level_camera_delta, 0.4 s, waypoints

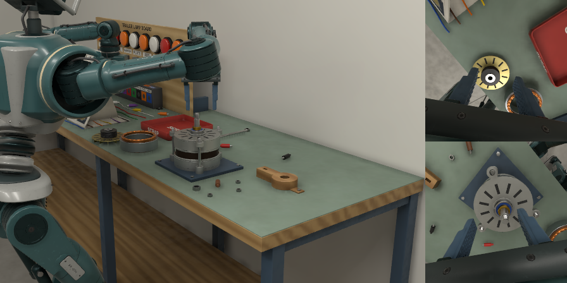R -33 367 1559, 1 100 0, -100 1 -4, 66. L -355 394 1927, 1 100 1, 99 -1 -16, 56. Base. Camera 1412, 0 29 96, 100 0 0

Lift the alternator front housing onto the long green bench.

R487554517500501501500 L500500500 B500500500
